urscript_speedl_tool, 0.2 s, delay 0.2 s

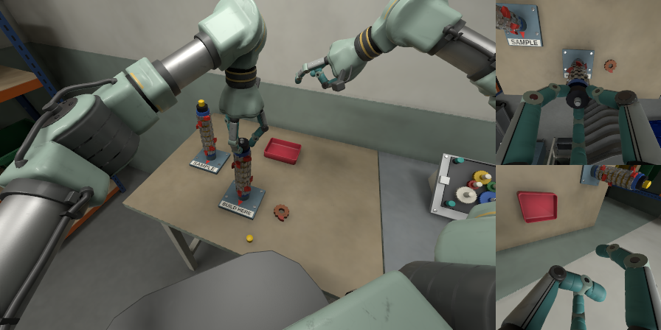R 175 238 558, -47 71 52, -47 -71 53, 55, tips 0 28 102, 34 19 147, -35 20 147. L -14 316 388, 0 100 -2, 99 1 16, 28, tips 0 21 146, 19 -12 146, -20 -11 146. Base. Head -22 45. Camera 550, 0 71 70, 100 0 0

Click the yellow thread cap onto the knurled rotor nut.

speedl(in_tool([0.000, 0.000, 0.000, 0.00, 0.00, 0.00]), a=5) # right
rq_move(156) # right
set_thumb([0.000, 0.000, 0.000]) # right
set_index([0.000, 0.000, 0.000]) # right
set_middle([0.000, 0.000, 0.000]) # right
speedl(in_tool([0.000, 0.000, 0.000, 0.00, 0.00, 0.00]), a=5) # left
rq_move(187) # left
set_thumb([0.000, 0.006, -0.002]) # left
set_index([0.006, -0.002, -0.002]) # left
set_middle([-0.005, -0.007, -0.002]) # left
set_base([0.000, 0.000, 0.00])
set_head([0.00, 0.00])
